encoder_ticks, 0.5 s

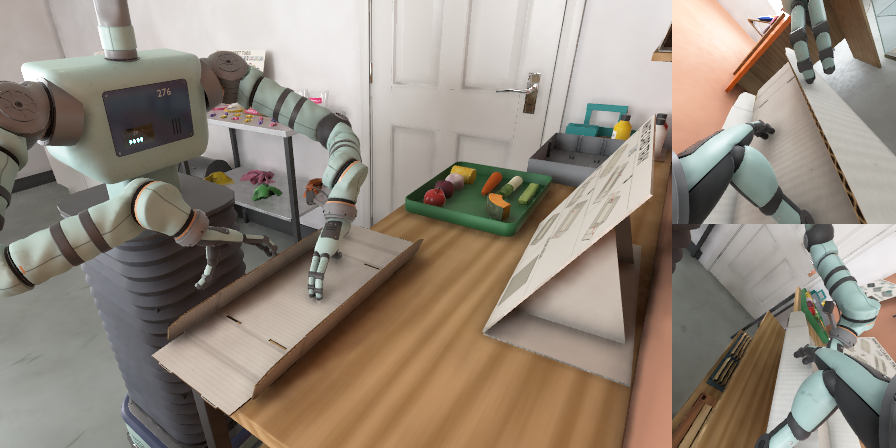R joints 38 48 -44 125 71 -72 14, 400 -76 889, 21 1 -98, 30 95 7, 81, tips 13 -31 89, 18 110 90, -2 115 89. L joints 59 37 -56 86 92 -63 -4, 517 42 857, 1 -1 -100, -33 94 -2, 81, tips 13 32 89, 19 -109 90, 3 -112 90. Torso joints 257. Base. Camera 951 -472 1315, -55 70 -45, 80 60 -4
2480,2589,1543,3476,2851,1225,2205,81,13,-31,89,18,110,90,-2,115,89,2714,2469,1416,3026,3100,1330,2002,81,13,32,89,19,-109,90,3,-112,90,257,0,0,2048

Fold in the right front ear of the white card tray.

2468,2770,1563,3613,3012,1134,2318,81,13,-31,89,18,110,90,2,111,91,2709,2459,1409,3005,3100,1331,1986,81,13,31,90,18,-110,90,6,-101,97,257,0,0,2048
